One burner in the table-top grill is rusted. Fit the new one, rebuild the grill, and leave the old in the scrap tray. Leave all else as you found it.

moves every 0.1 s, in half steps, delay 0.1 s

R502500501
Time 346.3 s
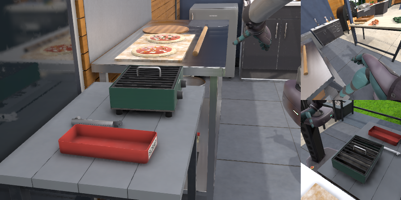C522 R591577576470564570594508532096t515488623i521606624m504606625r487607622l472604602e587507450

B505499500
B516497500
B532495500
R494502504 B546493500
B555491501
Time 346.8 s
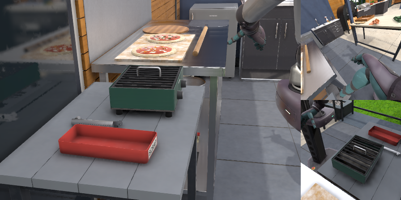C522 R583577578470564570594508533096t515488623i521606624m504606625r487607622l472604602e581507451

B557491501
B552492501
B542493500
B529495500
B513498500
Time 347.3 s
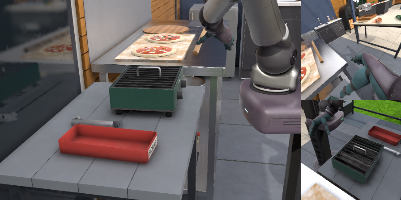C522 R555577584470565570594508533096t515488623i521606624m504606625r487607622l472604602e554507457

hold
hold
hold
hold
hold
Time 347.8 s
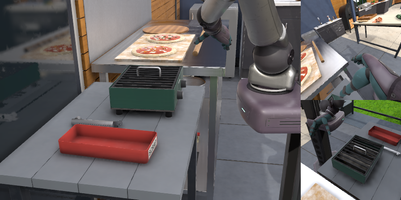C522 R555577584470564570594508533096t515488623i521606624m504606625r487607622l472604602e551507457

hold
hold
hold
Rt515509502i501506498m500502500
Rt545536498i502518491m500514497r499507498l499501499
Rt559566481i504527484m500523494r498516493l497504498
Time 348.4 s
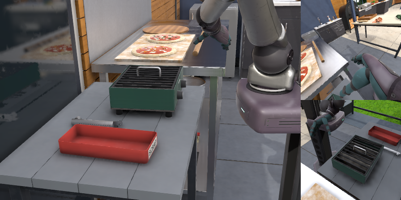C522 R554577584470564570594508533096t518489624i521607624m504607625r487607622l472604602e551507457

Rt541586461i505530477m500535485r496531482l493511492
Rt502582453i503520483m501529483r496525485l489519483
Rt480554467m501519487r497520484l492513488
Rt482525485i501505494m500509492r499509490l495507492
Rt491508496i500496502m500502499r499505494
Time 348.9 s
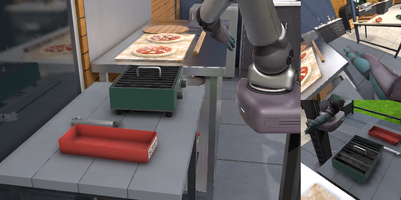C522 R554577584470564570594508533033t568595579i526639603m505647608r483639604l462619590e551507457

Rt499499502i499475511m500483510r501493505l499500500
Rt501497503i497454508m500457515r502469516l502486508
Rt505496503i497451497m500444507r503451511l505465509
Rt503497502i499470492m500456497r503450502l506456501
Rt502497503r502466493l505466493
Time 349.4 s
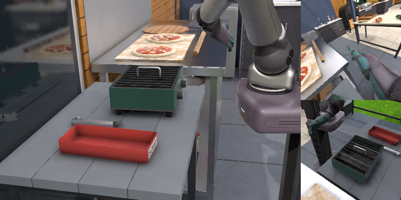C522 R554577584470564570594508533000t561599578i523594612m504609620r485613613l464603599e551507457

Rt501498502i500495497m500492496
Rt501498501m500496496r500494497l501495496
R499500502t500499500m500497497r500498499
R486498499493494491500t501499500
R467494496486486482500
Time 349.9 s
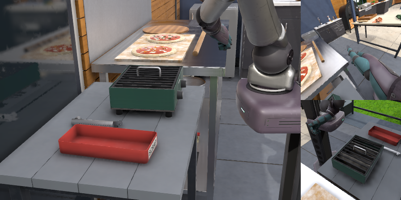C522 R554577584470564570594508533000t563596580i523580605m505584611r486579606l469569591e551507457

R441492492475478471500
R417492487469470464500
R399494484464464460500e543446555
R389498483459456461500
R384504483459450463500
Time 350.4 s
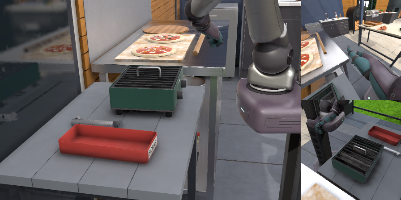C522 R543577581474579555589497546000t564595580i523580605m505584611r487579606l469569591e556501462

R382508482458446464500
R384514483458442469500
R387518482461440474500
R389524481464438482500
R394530480468438488500
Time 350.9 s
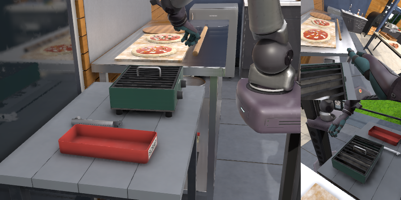C522 R520580576482596523566494575000t564595580i523580605m505584611r487579606l469569591e560492478

R396534481475440492500
R400538481482442497500
R407542481487446501500
R415542482490452503500
R430536486494460504500
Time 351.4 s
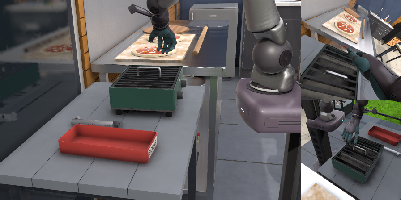C522 R500587571484599500531505595000t564595580i523580605m505584611r487579606l469569591e556492488

R446528490499470504500
R466518493500480504500
hold
hold
hold
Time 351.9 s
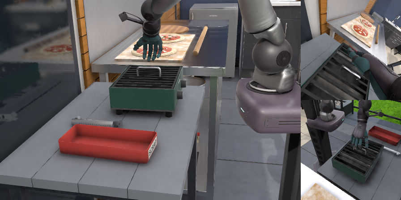C522 R489592568483598495511507599000t564595580i523580605m505584611r487579606l469569591e551493491

R502500501
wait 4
R506498502
hold
hold
hold
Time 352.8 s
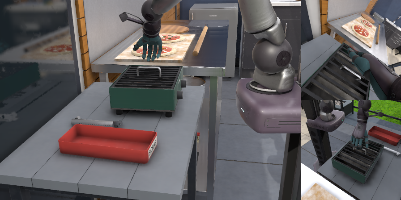C522 R489592569483598495511507599000t564595580i523580605m505584611r487579606l469569591e552493491

hold
R499518502
R499538504498502499500
R496560505
R496570505
R495562496
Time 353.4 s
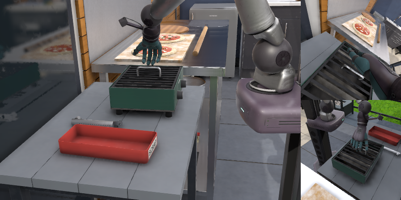C522 R489598569483598494511508599000t564595580i523580605m505584611r487579606l469569591e548495491

R496546483
R496526473
R495510468
hold
R501500487
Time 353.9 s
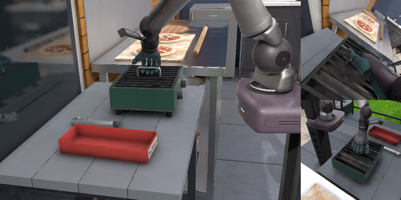C522 R487605565483598494511508599000t564595580i523580605m505584611r487579606l469569591e542498489

hold
Rl500499500
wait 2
R502498501501502498500i499476479m500473478r501475478
Ri500493495m500493495r501493495l500495496
R501498503t498501499i501495497m502495497r502496497
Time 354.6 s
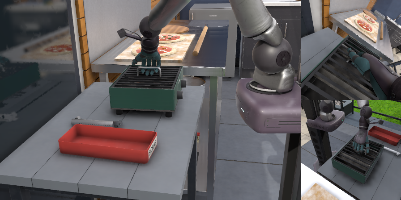C522 R487606564483598494512508599000t564595580i522573601m503576607r485571602l469568591e543498488

R500498504502500501500t496502499i501496497m502496496r502497497l501495496
R502498507t496502499i500495496m501494496r501495496l501496498
R502500507t495502499i500495496m500494495r501495496l501496497
R502500507t495502499i500496496m500495495r500496496l500496497
R502500507t496502499
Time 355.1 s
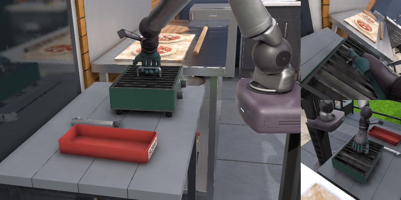C522 R487606565483598494512508599000t560598579i522563593m505564598r488561593l469562586e542499488

R503502510t497501499i500497496
Ri500497497m500497496r501498497l501498499
R503502508t498501500i500497497m500497496r501498497
R503502508i500497497m500497496r500498497l500498499
Ri500498497m500498496r500498497
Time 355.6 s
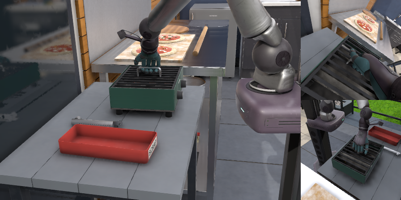C522 R487607566483598495512507599000t555600578i522557588m505558590r488556587l470558584e541499489

R502500505i500498497m500498497l500499499
Ri500498497m500498497r500498498l501499499
Rm500498497r500499498
R503492503i500499498r500499498l500499499
R501484503i500499498m500499498r500499498
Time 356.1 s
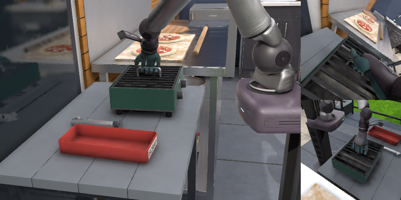C522 R487607567484599495512507599000t554600578i522554584m505554585r488553584l470556583e540500489

R501474503m500499498
R501464503
R502452501r500499499
R503448499i500499499m500500499
R500450489501502498500
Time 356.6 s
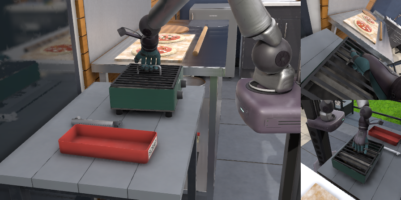C522 R487604567483598494512508599000t554600578i522553584m505553582r488552582l470556583e543498489

R501450481501504498500
R499460465501508498500
R496474449503510499500
R493486431503514499500
R492492415501516498500t501499500e509510450
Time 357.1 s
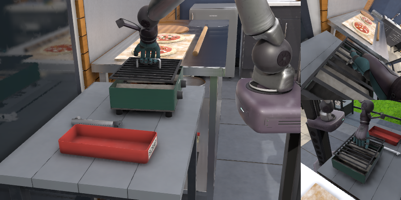C522 R487596563482598495515508598000t554600578i522553585m505553582r488551581l470556583e548496486

R490492399501520498500e510512446
R488492386501522498500t502499500e512514440
R484492369501526498500e513518434
R483494356501528496500e512522432
R483494345501530496500e512524432
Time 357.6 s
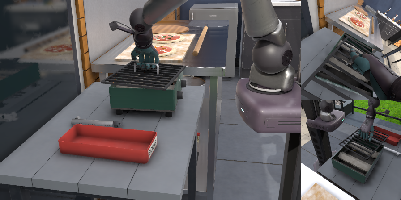C522 R484596543482598497528508596000t556599578i522553585m505553582r488551581l470556583e551497475

R484494342501530496500t501500500e508528435
R484492342501530498500e505532438
R486492342501530498500e502536441
R485492344501530498500e496538443
R485496344499530497500e489542444
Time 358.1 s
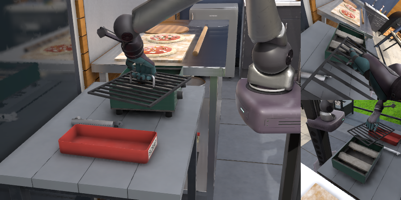C522 R480596513482598502547507588000t557599578i522553585m505553582r488551581l470556583e554503462

R486508353499530497500e482548448
R488526365499528497500e474554451
R491546381499524497500
R491562396499520497500
R493572412499516497500
